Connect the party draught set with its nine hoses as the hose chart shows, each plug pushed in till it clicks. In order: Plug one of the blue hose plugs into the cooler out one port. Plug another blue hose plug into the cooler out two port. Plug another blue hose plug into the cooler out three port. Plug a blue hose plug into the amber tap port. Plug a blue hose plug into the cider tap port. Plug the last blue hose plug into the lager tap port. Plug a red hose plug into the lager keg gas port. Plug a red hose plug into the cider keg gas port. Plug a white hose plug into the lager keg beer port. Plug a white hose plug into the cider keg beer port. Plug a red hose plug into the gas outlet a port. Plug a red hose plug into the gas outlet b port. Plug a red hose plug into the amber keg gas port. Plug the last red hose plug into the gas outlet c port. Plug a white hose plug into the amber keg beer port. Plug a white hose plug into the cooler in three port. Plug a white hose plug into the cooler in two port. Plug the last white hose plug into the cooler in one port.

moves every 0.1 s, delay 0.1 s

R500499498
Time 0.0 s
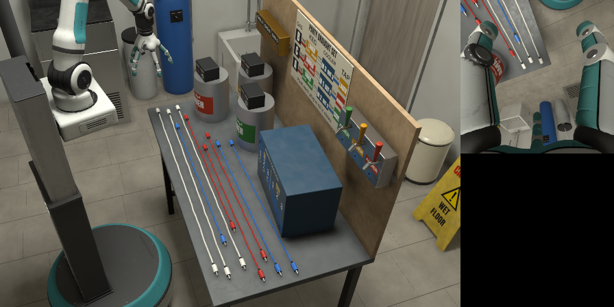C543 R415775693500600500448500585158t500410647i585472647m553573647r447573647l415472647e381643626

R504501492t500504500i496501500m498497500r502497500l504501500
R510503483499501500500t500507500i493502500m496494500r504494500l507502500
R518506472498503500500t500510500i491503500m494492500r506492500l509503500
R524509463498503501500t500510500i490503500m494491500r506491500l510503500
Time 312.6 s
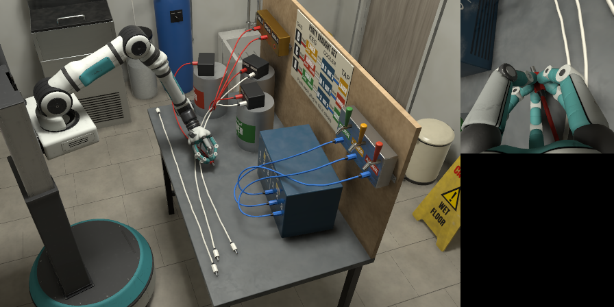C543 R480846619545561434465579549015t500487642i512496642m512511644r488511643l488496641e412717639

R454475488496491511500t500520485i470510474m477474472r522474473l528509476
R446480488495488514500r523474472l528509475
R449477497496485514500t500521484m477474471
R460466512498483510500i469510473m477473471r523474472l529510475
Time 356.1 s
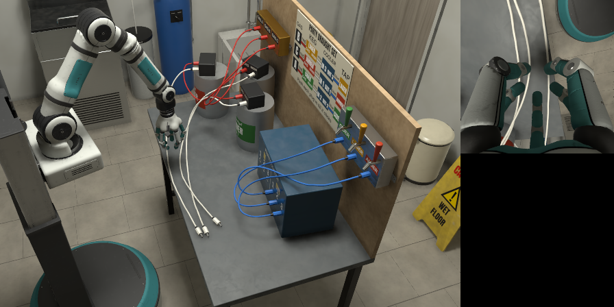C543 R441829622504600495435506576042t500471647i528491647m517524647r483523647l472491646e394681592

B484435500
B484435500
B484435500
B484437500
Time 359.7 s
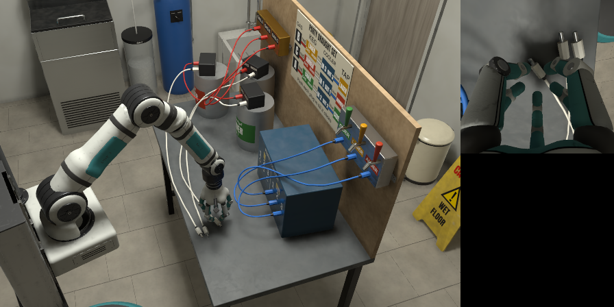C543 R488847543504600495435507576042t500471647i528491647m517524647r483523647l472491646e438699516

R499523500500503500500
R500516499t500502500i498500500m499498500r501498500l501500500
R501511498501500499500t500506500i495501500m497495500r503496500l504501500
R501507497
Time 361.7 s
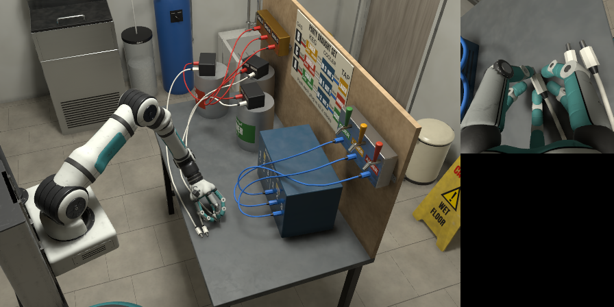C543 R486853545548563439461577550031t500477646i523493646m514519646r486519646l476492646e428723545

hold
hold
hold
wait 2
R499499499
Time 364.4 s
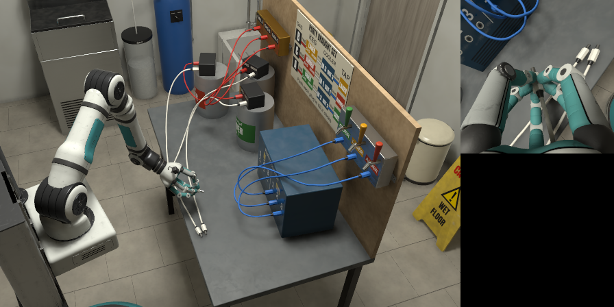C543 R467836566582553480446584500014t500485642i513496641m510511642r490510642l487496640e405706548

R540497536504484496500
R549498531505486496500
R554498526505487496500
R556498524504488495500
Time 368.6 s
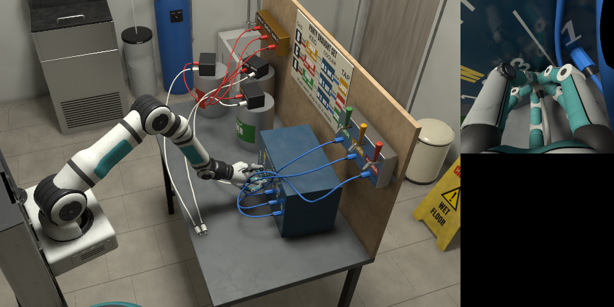C543 R534834576588544519458590487013t500486642i513496641m510511642r489510642l487496640e441718531

R502499500
R500499499
R498499498
hold
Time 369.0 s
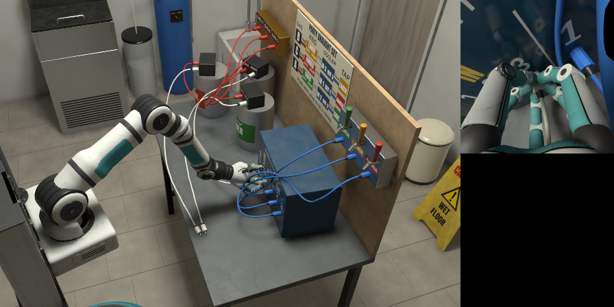C543 R533834576588544519458590487013t500486642i513496641m510511642r489510642l487496640e441718531

hold
Rt500521485i472509477m480476475r521476475
R500499499t500513491i480506486m485483485r516483484l519506487
R499499498t500498500i499500499m497499498r504499498l501500500
R496499498t500487504i513496505m505511504r495512504l487496505
R492499497t500485505i516495506m507514505r493514505l484495506
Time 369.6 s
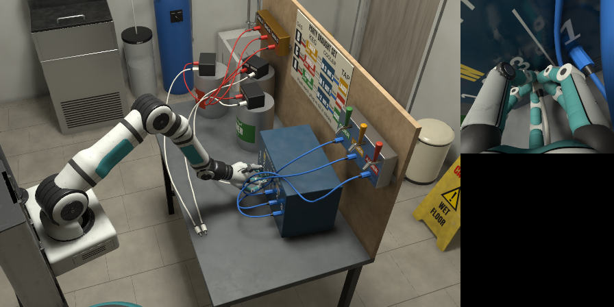C543 R533834576588544519458590487016t500484643i514495642m511511642r489511643l486495642e441718531

R489499496t500487504i516495505m507514504r493515504l483495505
R486497496t500495501i507498502m507511503r496507502l492498502
R482495495r499502500l498500501
R477488494m502502501r501499500
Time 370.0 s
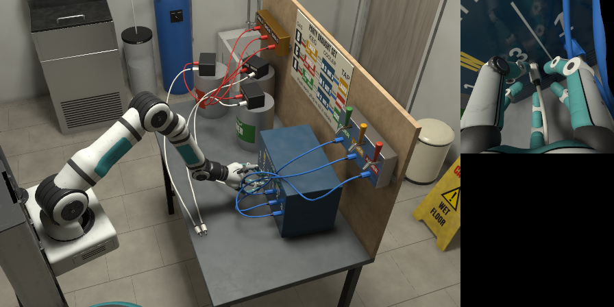C543 R528834575588544520458590487046t500470647i529491647m518527647r482525647l471491647e439716531

R472482492499500500500i499500500m499497500l502500500
R463481488493502503500m498496499
R455484484487503506500i499500500m498496499r500499500
R451489482484504508500
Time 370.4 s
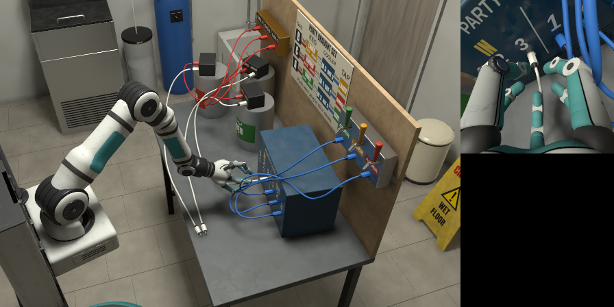C543 R513827571587548515455587482044t500471646i528491647m518525647r483524647l472491647e432706531

R451493481483505511500
R453496481483504514500
R454498481484504516500
R456499482487504517500
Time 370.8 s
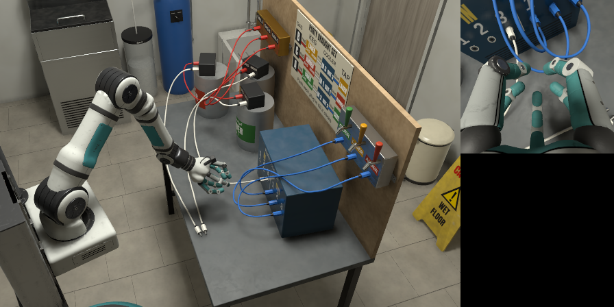C543 R492825562577563497440572465043t500471646i527491647m517524647r483523647l472491647e420694530

R458499483490504519500
R460500481493504520500
R461501479495504521500
R463503476497505521500
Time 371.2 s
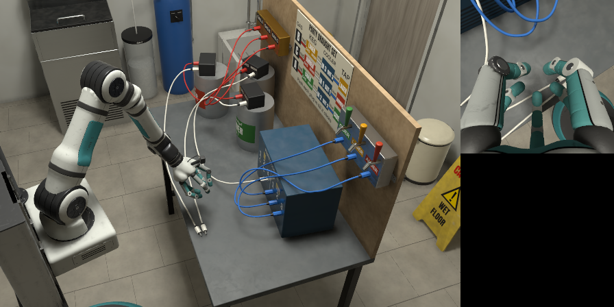C543 R473826554557581483421547460043t500471646i527491647m517524647r483523647l472491647e412686526

R469504473500507521500
R489506472504510519500
R510509473506514516500
R526513476508516514500
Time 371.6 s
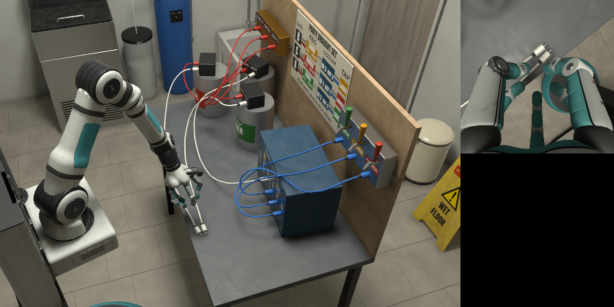C543 R463828543530593480407523471043t500471646i527491647m517524647r483523647l472491647e412681518

R532518481510516512500
R528525486510514510500
R518531490508510509500
R509530495506506507500
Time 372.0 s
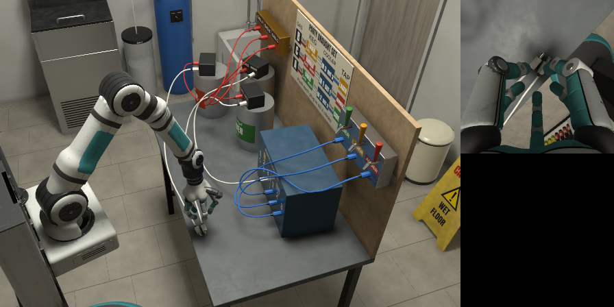C543 R475838536509599489400508495043t500471646i527491647m517524647r483523647l472491647e426686513

R503524498504504504500
R500513499502502502500
R499503499
hold
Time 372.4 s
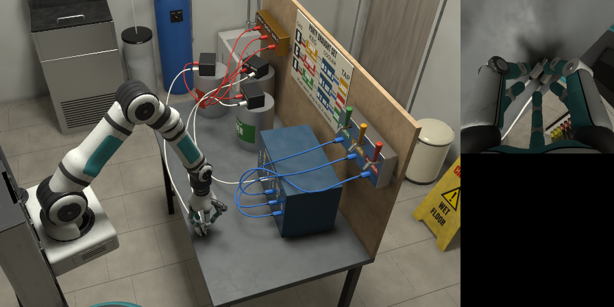C543 R476847535502600494400502500043t500471646i527491647m517524647r483523647l472491647e435694514

hold
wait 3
R499499500
hold
hold
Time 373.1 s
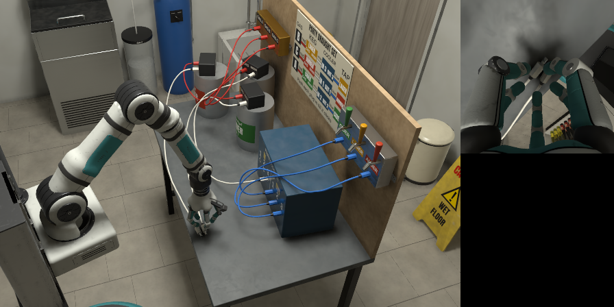C543 R476847535503600494400503500043t500471646i527491647m517524647r483523647l472491647e435694514

hold
R499500501494500498500t500503500i497501500m498497500r503497500l504502500
R498502502488500497500t500503499i496502498m497496498r503496498l504502498
R498502503486500496500t500512495i483506492m490486492r511486492l517506492
R499501503486500495500t500502500i498501500m499499500r501499500l501500500
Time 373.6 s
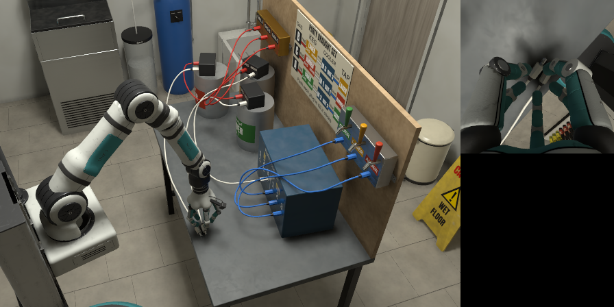C543 R475848536505599485400505500038t500473646i525491647m516522646r485521647l475492647e434695517

R499502503486500495500t500503500i496501499m497497499r503496499l504501499
R499502503486500495500t500508496i489503494m493490494r507490494l511504494
R498502503486500495500t500498501i502499501m501502501r498502501l498499501
R498502503486500495500t500496502i507498503m504505503r495506503l494498503
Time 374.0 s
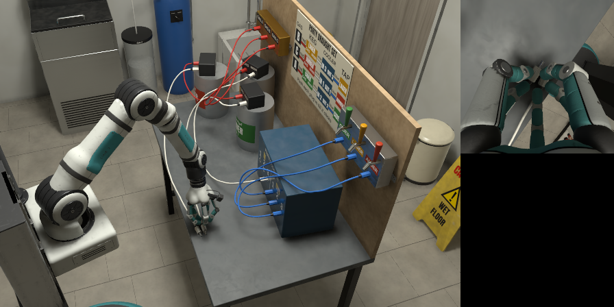C543 R475848537511593464401511498022t500479644i517494643m511515643r490514643l483494643e432701526

R499502502486500495500
R499503502487500496500l494498503
R499508501492500498500
R499513499
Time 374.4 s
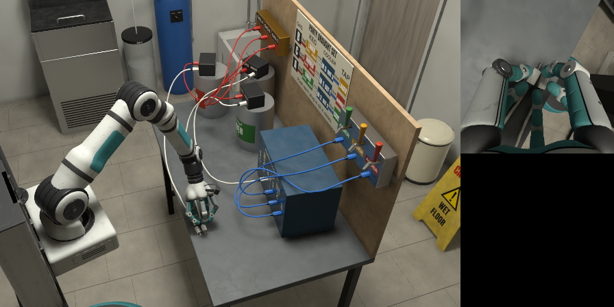C543 R475849538517582446402518496033t500475646i523493646m514520646r486519646l478493646e431709535

R499512498
R500509499
R503504500
R506500501
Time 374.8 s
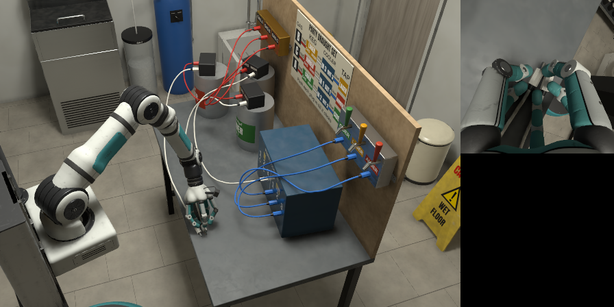C543 R475855538517581444402518495034t500475646i524492646m515520646r485520646l477492647e432714537

R510499502
R514500503
R516499504
R515499505
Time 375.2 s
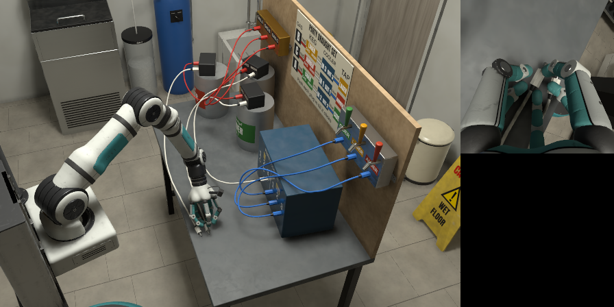C543 R479855539517581444402518495034t500475646i524492646m515520646r485520646l477492647e434716537

R511499503
R507499501
R503494500
R499490498502500500500t500498500i502499500m501502500r499502500l497499500
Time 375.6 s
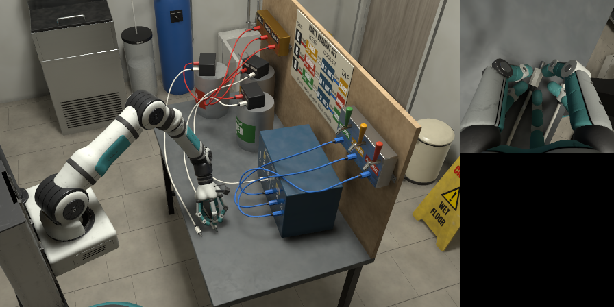C543 R485855541517581444402518495034t500475646i524492646m515520646r485520646l477492647e436718536

R498489496508500502500t500496500i504499500m503503500r498503500l496499500
R499491494514500504500
R500492493517500506500
R500492493518500506500
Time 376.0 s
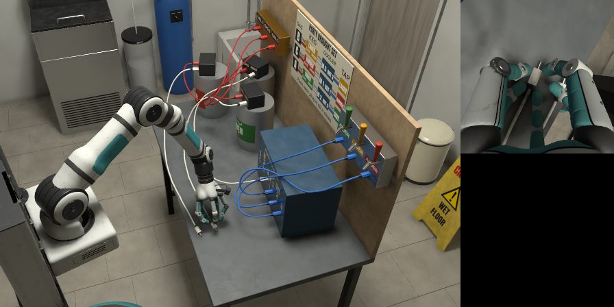C543 R484851541515587453401515497040t500472646i526492646m517522646r484522646l474492647e436710531

R499492494518500506500
R499492494517500506500
R500492493517500506500
R500492493517501505500
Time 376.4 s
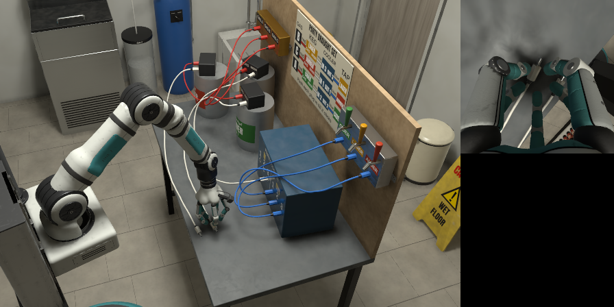C543 R484849539507597478400507500042t500471646i528491646m517523646r483523646l473491647e437701520

R500495495511501503500
R500498498
hold
hold
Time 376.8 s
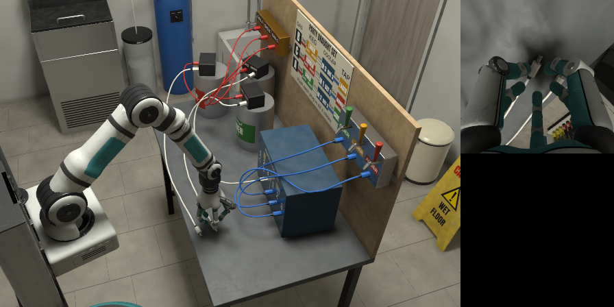C543 R484847538502600494400502501042t500471646i528491646m517523646r483523646l473491647e438697514

R501505500500496500500
R502511500500491500500
R502514500500490500500
R502513500500491500500
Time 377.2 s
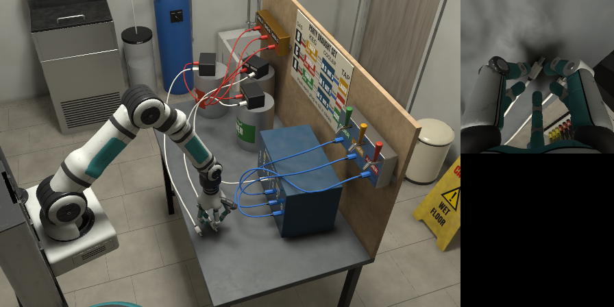C543 R484849538502600494400502495042t500471646i528491646m517523646r483523646l473491647e439699515

R501513500
R500513499t500501500i499500500m499500500r501499500l502500500
R500511498t500505500i496501500m497497500r503496500l505501500
R500508497500500499500
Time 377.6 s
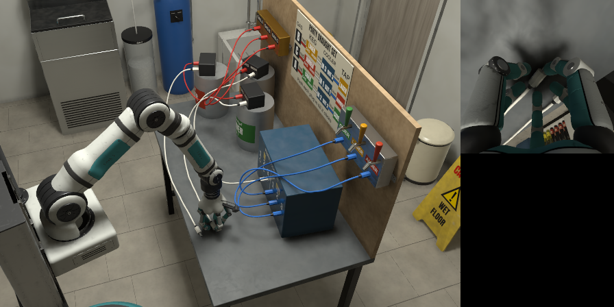C543 R485856538502600494401502487041t500471646i528491646m517523646r483523646l473491647e442703516

R500504497499500499500t500504500
R499502499497500499500t500500499i500500501m500500499r501499499l501501499
R498501500491500496500t500499500i501500500m500501500
R497499501486500494500
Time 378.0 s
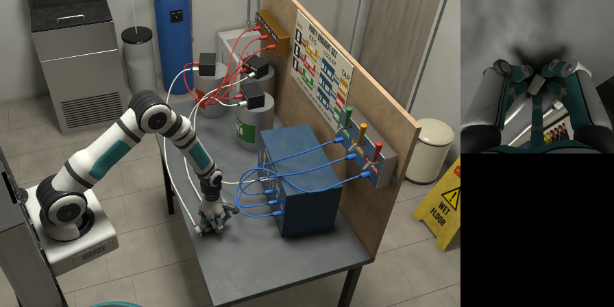C543 R485857538504600491401503486034t500476646i524492646m515520646r485521647l477492647e443705517

R497497503485500492500
R498496503484500491500l501500500
R498496502484500492500m500499500
R499496503484500492500
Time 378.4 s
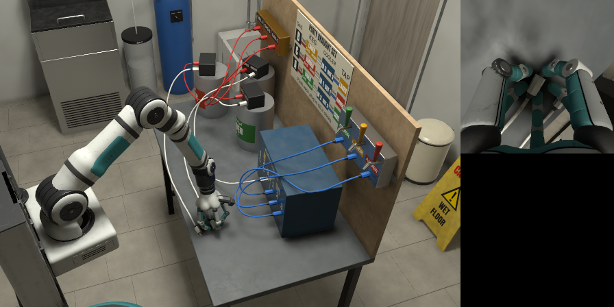C543 R485857538514594469402510485035t500475646i525492646m515521646r486520646l477492646e438708526

R499496503483500492500
R498496502483499492500
R497496502484499492500
R498496503484500492500
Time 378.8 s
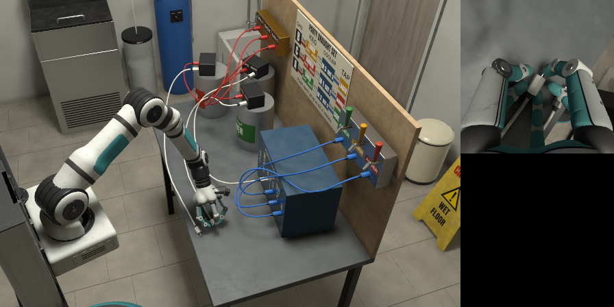C543 R485855539525581447403517481034t500475646i525492646m515521646r486520646l478492646e435715536

R498496503484500492500
R498497502485500492500
R498498501491500495500
hold
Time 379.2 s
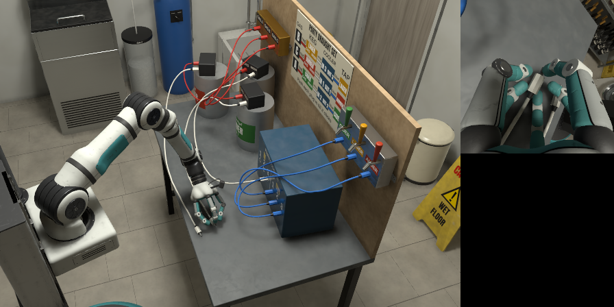C543 R484853540534563430406524476034t500475646i525492646m515520646r486520646l478492646e431725544

R500499498
R500499498500500500500
hold
hold
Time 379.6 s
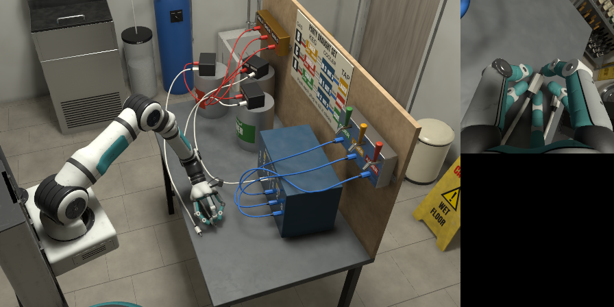C543 R484853541534561428406524476034t500475646i525492646m515520646r486520646l478492646e431727544

Rt500503499i496501499m498497499r502496499l504502499
R500498498t500513494i482506492m489486491r511485491l517506491
Rt500523487i469510481m481475480r519474480l530510479
R500497499t500523485i469510477m481474477r519473476l531511475
R499495499t500515490i474509480m487481484r514479482l524510481
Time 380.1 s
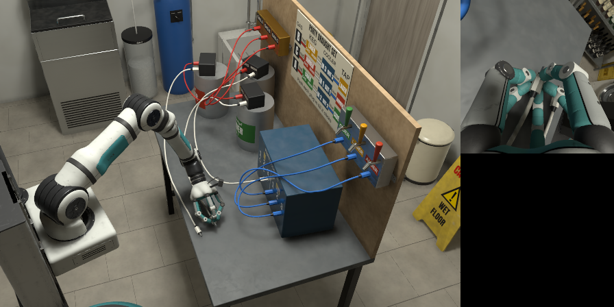C543 R484853540534561428406524476014t500485642i517494643m508512641r492513642l486494642e431726544

R499491499500499500500
R499480499499496499500i473509479m486481484r513479483l523511482
R497471501498492499500t500515490i473510478m486481483r513479482l524511481
R489470506497486499500t500516489i472510477m485480482r514478481l525511480
